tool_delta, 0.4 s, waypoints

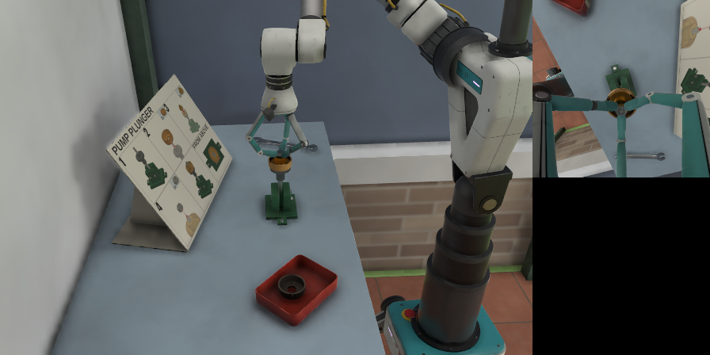R 17 665 1076, 0 100 0, -67 0 74, 13, tips 0 -13 167, 11 6 167, -11 7 167. Camera 1625, -1 55 84, 100 3 0

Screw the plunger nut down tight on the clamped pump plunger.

R501501499500500556487t500505498i494497496m506496496
